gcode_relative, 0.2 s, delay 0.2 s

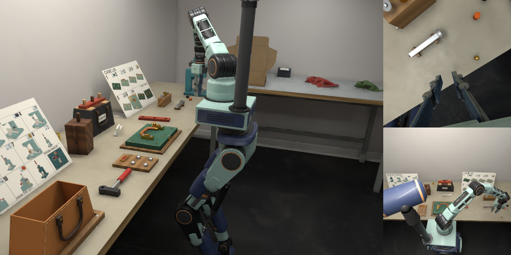R 290 -530 113, 0 1 -100, -28 -96 -1, 29. Base. Camera -275 1439 638, 27 -90 -35, -95 -30 4

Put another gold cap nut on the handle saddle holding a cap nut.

G91 G1 X-6.5 Y-40.1 Z-15.6 A0.1 B-0.2 C0.4 S28.9
